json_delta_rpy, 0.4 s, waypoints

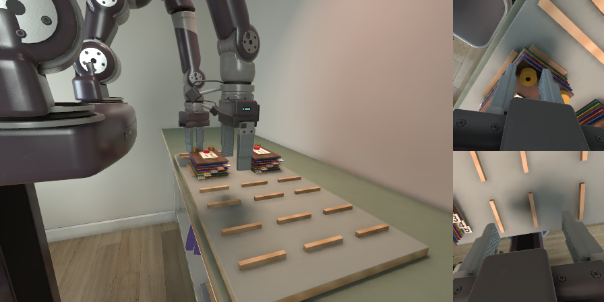R 354 -106 128, 1 0 -100, 0 -100 0, 86. L 324 187 80, -1 0 -100, 90 44 -1, 33. Base. Camera 185 -514 261, 33 91 -26, 94 -34 3

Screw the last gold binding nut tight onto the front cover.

{"right": {"position": {"x": -0.1, "y": 0.0, "z": 0.0}}, "left": {"position": {"x": 0.1, "y": 0.6, "z": -0.8}, "rotation": {"roll": 0.0, "pitch": 0.1, "yaw": -0.5}, "grip": 0.00}, "base": {"forward": 0.1, "left": -0.1, "turn_left": 0.0}}
